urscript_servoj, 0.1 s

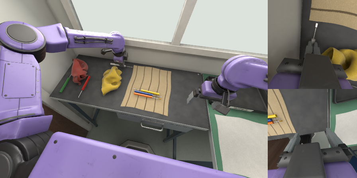R joints 159 52 28 132 -38 -81 77, 373 -230 922, 0 0 -100, -1 -100 0, 94. L joints 114 30 46 83 -55 -64 -29, 617 200 822, 22 0 -98, -98 -1 -22, 7. Torso joints 657. Base. Head 12 58. Camera 116 14 1358, 52 11 -85, 21 -98 0
servoj([2.7754, 0.9142, 0.4853, 2.3081, -0.6717, -1.4185, 1.3358]) # right
rq_move(0) # right
servoj([1.9951, 0.5149, 0.7979, 1.4506, -0.9578, -1.1103, -0.4975]) # left
rq_move(235) # left
set_torso([0.657])
set_base([0.000, 0.000, 0.0000])
set_head([0.2105, 1.0132])

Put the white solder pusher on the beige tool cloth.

servoj([2.7710, 0.9107, 0.4882, 2.3029, -0.6692, -1.4185, 1.3335]) # right
servoj([1.9820, 0.5106, 0.7995, 1.4382, -0.9513, -1.1108, -0.5056]) # left
rq_move(197) # left
set_base([0.000, 0.000, -0.0002])
